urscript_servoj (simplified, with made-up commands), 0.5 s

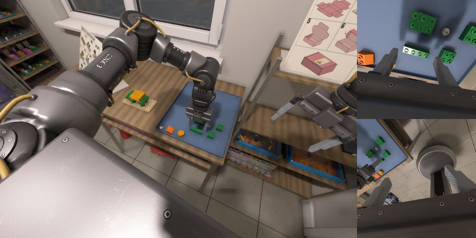R joints 134 22 -130 115 -40 31 -157, 468 -131 286, -5 21 -98, -32 -93 -18, 110. L joints 95 20 -115 100 -66 1 -4, 507 165 61, 0 0 -100, 12 -99 -1, 73. Torso joints 716. Camera 115 37 625, 53 31 -79, 51 -86 0
right: servoj([2.3434, 0.3781, -2.2650, 2.0045, -0.7060, 0.5448, -2.7341])
right: rq_move(0)
left: servoj([1.6620, 0.3550, -2.0157, 1.7455, -1.1546, 0.0187, -0.0713])
left: rq_move(85)
set_torso([0.716])

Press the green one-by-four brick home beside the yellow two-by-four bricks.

left: servoj([1.6418, 0.3480, -2.0310, 1.7346, -1.1305, -0.0032, -0.1565])
